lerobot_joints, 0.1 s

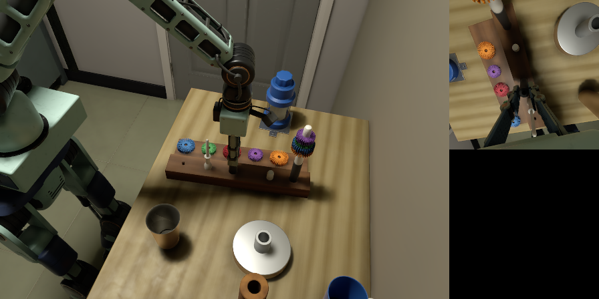R joints -23 37 -7 96 5 47 7, 529 160 110, 0 0 -100, 13 -99 0, 22. Torso joints 439. Base. Camera 663 -387 808, -18 61 -77, 96 30 1
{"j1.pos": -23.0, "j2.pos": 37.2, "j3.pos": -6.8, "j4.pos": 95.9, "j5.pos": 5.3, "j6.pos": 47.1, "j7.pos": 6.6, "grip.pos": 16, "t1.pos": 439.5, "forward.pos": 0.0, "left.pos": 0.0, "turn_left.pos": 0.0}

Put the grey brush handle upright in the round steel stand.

{"j1.pos": -23.0, "j2.pos": 35.2, "j3.pos": -7.0, "j4.pos": 95.2, "j5.pos": 5.0, "j6.pos": 49.8, "j7.pos": 6.8, "grip.pos": 9, "t1.pos": 439.6, "forward.pos": -0.1, "left.pos": -0.1, "turn_left.pos": 0.0}
